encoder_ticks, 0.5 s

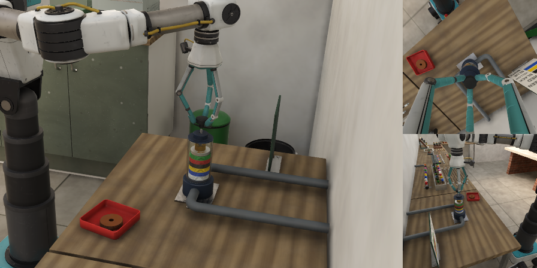R joints 94 29 -86 75 -89 96 -161, 602 -88 222, 0 0 -100, 89 46 0, 28, tips 0 -19 199, 18 10 199, -19 11 200. Torso joints 389. Base. Camera 918 -1272 739, -23 88 -41, 96 28 5
3119,2382,1070,2904,1033,3140,212,28,0,-19,199,18,10,199,-19,11,200,389,0,0,2048

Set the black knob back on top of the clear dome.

3107,2386,1066,2910,1026,3128,215,13,0,-7,196,2,2,193,-2,0,193,389,0,0,2048
